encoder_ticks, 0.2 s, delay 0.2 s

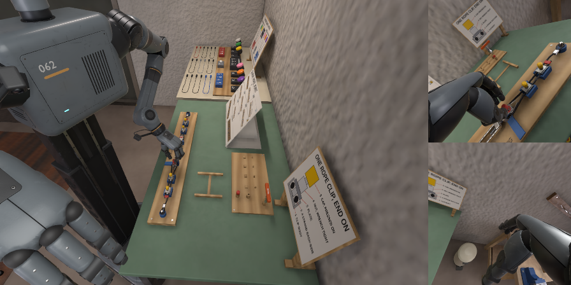R joints 26 51 8 138 55 -115 40, 477 -283 532, 0 0 -100, 100 0 0, 96, tips 17 -13 122, 29 106 123, 6 107 125, -18 107 121. L joints -27 64 -65 126 -46 -60 105, 207 198 86, 0 1 -100, -99 -14 0, 15, tips 17 -31 123, 25 -62 125, 6 -62 125, -13 -40 66. Torso joints 863. Base. Camera 671 -299 794, -34 65 -68, 88 47 2
2349,2627,2134,3615,2675,742,2505,96,17,-13,122,29,106,123,6,107,125,-18,107,121,1745,2777,1309,3476,1521,1368,3241,15,17,-31,123,25,-62,125,6,-62,125,-13,-40,66,863,0,0,2048

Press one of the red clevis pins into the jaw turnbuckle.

2349,2627,2134,3615,2675,742,2505,96,17,-13,122,29,106,124,6,107,125,-18,107,121,1744,2778,1310,3478,1522,1367,3240,2,17,-36,123,24,-54,125,6,-54,125,-13,-40,67,863,0,0,2048
